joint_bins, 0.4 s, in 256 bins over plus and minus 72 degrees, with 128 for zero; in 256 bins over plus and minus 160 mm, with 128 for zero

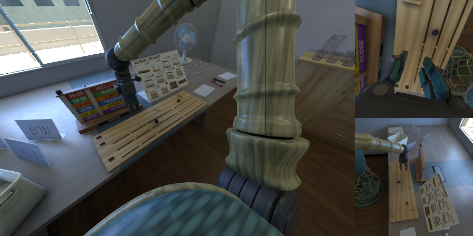R joints 149 24 28 114 -42 -55 132, 659 -154 156, 0 1 -100, -100 -2 0, 40. Torso joints 443. Camera 116 -49 545, 58 -43 -69, -59 -81 0

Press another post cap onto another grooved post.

132 139 115 139 117 135 125 90 128
